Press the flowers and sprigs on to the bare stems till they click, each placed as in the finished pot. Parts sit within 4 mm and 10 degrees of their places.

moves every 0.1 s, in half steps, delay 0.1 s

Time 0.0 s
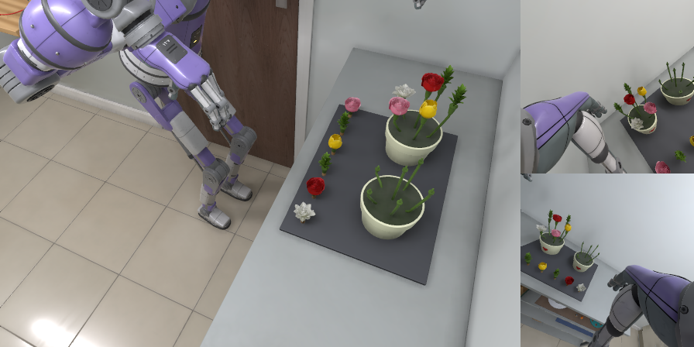C553 R460617378500600500586500449096t515488623i521606624m504606625r487607622e377609396 L560612453500600500414500551096t515512623i521394624m504394625r487393622e541602530

hold
B502498497
B506492488
B511484475
B516477463
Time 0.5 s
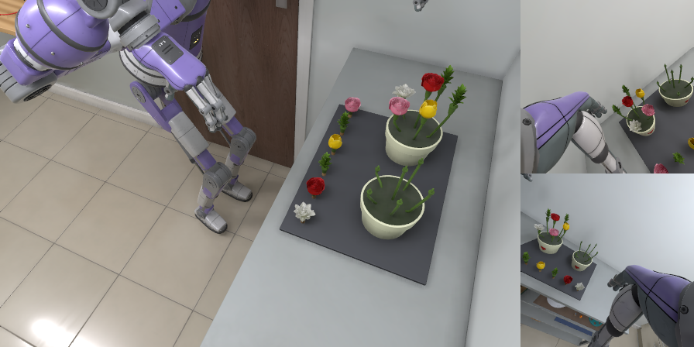C553 R458616376500600500585500447096t515488623i521606624m504606625r487607622e376609395 L559612448500600500415500553096t515512623i521394624m504394625r487393622e541602527

B520471455
B523467449
B523466447
B523466446
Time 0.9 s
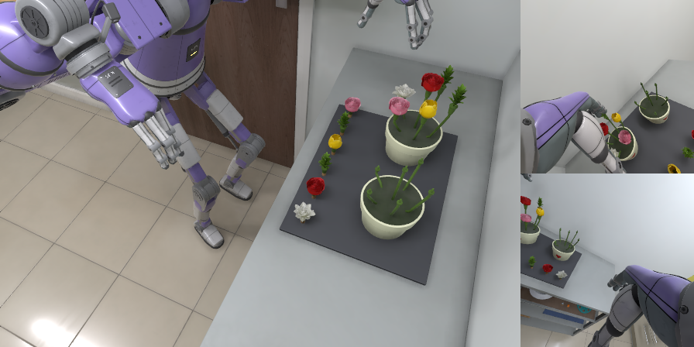C553 R440617357500600500577500436096t515488623i521606624m504606625r487607622e363609388 L550612415500600500423500564096t515512623i521394624m504394625r487393622e543602500

B521469451
B518473459
B514480469
B509487480
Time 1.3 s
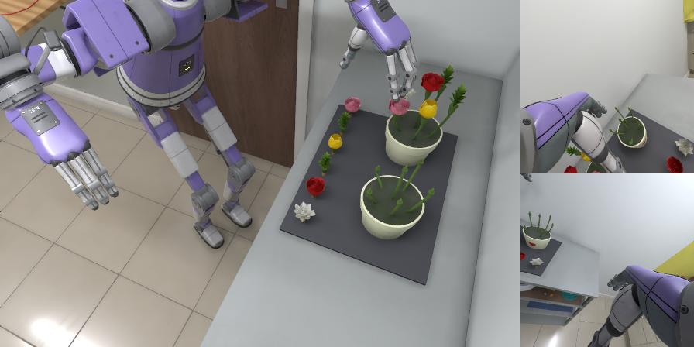C553 R419617341500600500568500426096t515488623i521606624m504606625r487607622e346609383 L536612384500600500432500574096t515512623i521394624m504394625r487393622e540602467

hold
hold
hold
hold
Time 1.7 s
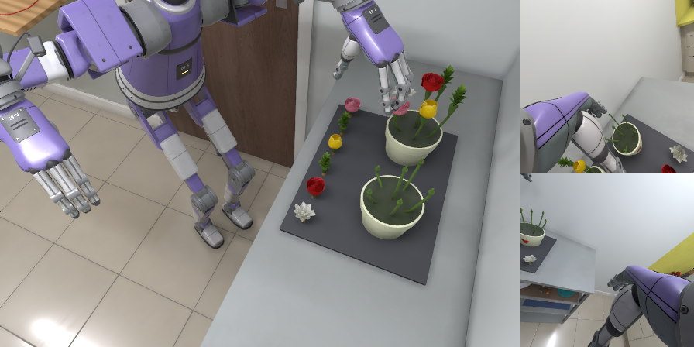C553 R415617339500600500566500425096t515488623i521606624m504606625r487607622e342609382 L533612379500600500434500575096t515512623i521394624m504394625r487393622e539602459

hold
hold
hold
hold
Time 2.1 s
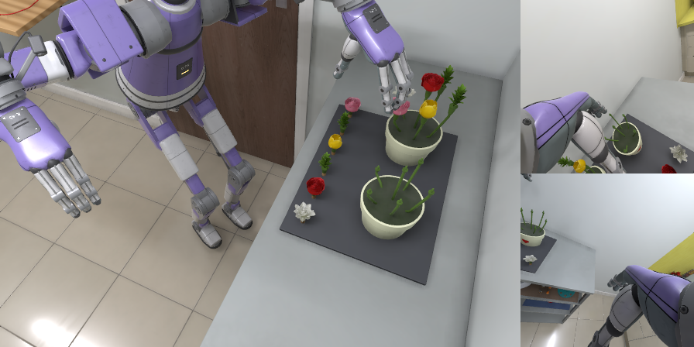C553 R415617339500600500566500425096t515488623i521606624m504606625r487607622e342609382 L533612379500600500434500575096t515512623i521394624m504394625r487393622e539602459

hold
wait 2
Li501500500r500511501
Li502500500m501500500r500542494
Li502500500m502500500r502563467
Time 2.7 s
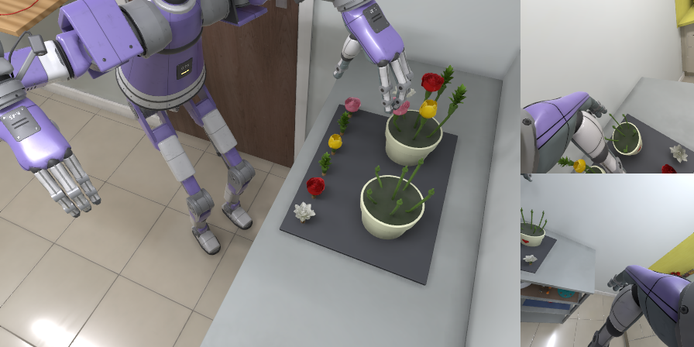C553 R415617339500600500566500425096t515488623i521606624m504606625r487607622e342609382 L533612379500600500434500575096t515512623i522395624m504394625r487401622e539602459

Lr503550448
Lr502522457
Lr501502478
Lr500500492
